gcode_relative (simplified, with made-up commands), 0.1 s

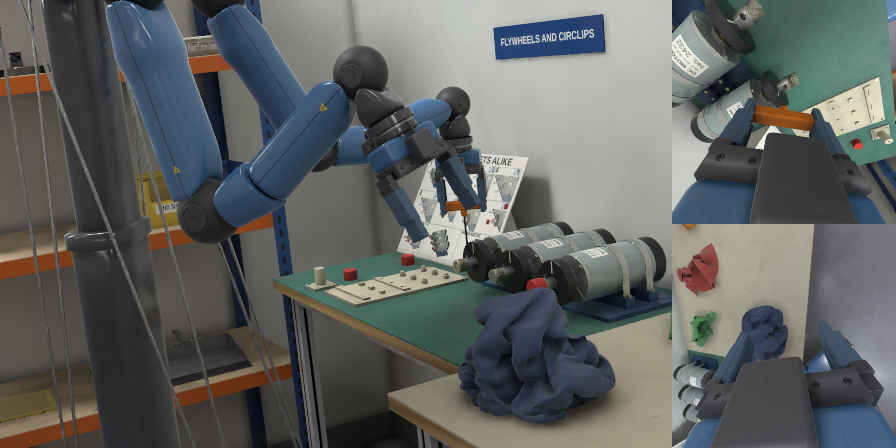R 505 -306 330, 43 -9 -90, -65 -72 -24, 94. L 495 447 205, 2 -1 -100, -99 10 -2, 75. Camera 595 -1547 562, -19 97 -18, 98 17 -11

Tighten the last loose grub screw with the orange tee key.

T1 G91 G1 X0.0 Y0.1 Z0.0
T2 G91 G1 X0.0 Y0.0 Z0.0 A0.1 B0.1 C12.4 S65.2
